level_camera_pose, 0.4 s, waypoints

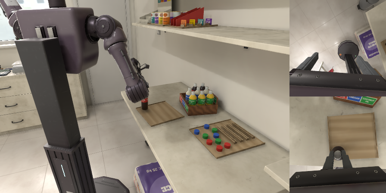R -24 485 1143, 33 93 16, 42 1 -91, 21. L -569 141 1334, 0 100 0, 96 0 -27, 110. Base. Camera 647, -2 42 91, 100 4 0
R494621536533593516542501409021 L358535583500600500596500473110 B500500500

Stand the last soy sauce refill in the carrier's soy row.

R528610546535593513532501405000
